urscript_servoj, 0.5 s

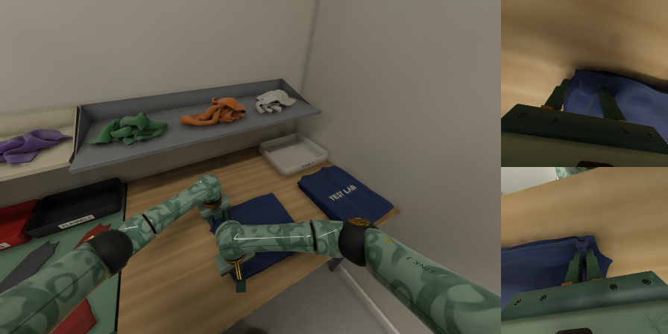R joints 59 4 -96 86 84 -98 90, 342 43 19, 1 -2 -100, -47 88 -2, 9. L joints 52 16 -59 65 79 -100 -82, 520 132 24, 2 -3 -100, 46 -88 4, 56. Torso joints 394. Base. Head 0 40. Camera 132 0 640, 77 0 -64, 0 -100 0
servoj([1.0326, 0.0664, -1.6752, 1.5062, 1.4658, -1.7146, 1.5632]) # right
rq_move(233) # right
servoj([0.9010, 0.2817, -1.0356, 1.1397, 1.3719, -1.7499, -1.4300]) # left
rq_move(125) # left
set_torso([0.394])
set_base([0.000, 0.000, 0.0000])
set_head([-0.0007, 0.6994])

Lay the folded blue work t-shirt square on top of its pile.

servoj([1.0244, 0.0653, -1.6781, 1.4931, 1.4550, -1.7040, 1.5527]) # right
rq_move(242) # right
servoj([0.9034, 0.3289, -1.0161, 1.2257, 1.4099, -1.7825, -1.4009]) # left
